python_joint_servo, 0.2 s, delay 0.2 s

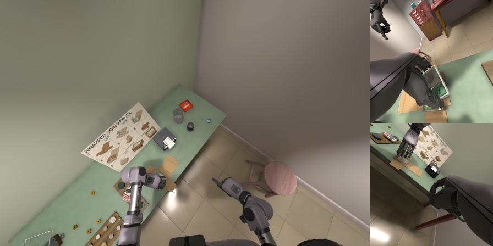R joints -55 14 129 44 -38 -59, 161 -225 1021, 16 4 -99, 70 70 14, 0, tips 33 78 94, 26 110 121, 5 40 64, -11 38 58, -27 36 55. L joints -17 1 97 35 -95 -114, 206 191 916, 0 0 -100, 39 92 0, 85, tips 15 1 124, 25 -99 125, 5 -100 125, -15 -99 121, -38 -93 108. Torso joints 744. Base. Camera 219 -6 1834, 40 -4 -91, -9 -100 0
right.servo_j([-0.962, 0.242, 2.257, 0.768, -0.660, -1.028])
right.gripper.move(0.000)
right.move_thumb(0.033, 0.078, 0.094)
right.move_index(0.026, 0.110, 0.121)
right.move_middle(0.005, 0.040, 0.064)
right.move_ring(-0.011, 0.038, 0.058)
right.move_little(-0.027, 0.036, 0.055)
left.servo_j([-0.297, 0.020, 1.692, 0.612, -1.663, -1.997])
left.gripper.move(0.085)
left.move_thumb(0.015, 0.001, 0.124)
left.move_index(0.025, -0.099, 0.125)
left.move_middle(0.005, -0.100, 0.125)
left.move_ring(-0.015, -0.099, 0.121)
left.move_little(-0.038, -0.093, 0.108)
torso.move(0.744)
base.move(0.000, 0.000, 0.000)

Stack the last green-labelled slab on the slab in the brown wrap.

right.servo_j([-0.962, 0.242, 2.257, 0.771, -0.661, -1.029])
right.move_thumb(0.033, 0.078, 0.095)
left.servo_j([-0.165, -0.073, 1.517, 0.445, -1.746, -2.216])
left.gripper.move(0.071)
left.move_thumb(0.015, -0.020, 0.125)
left.move_index(0.024, -0.088, 0.127)
left.move_middle(0.005, -0.095, 0.125)
left.move_ring(-0.015, -0.095, 0.122)
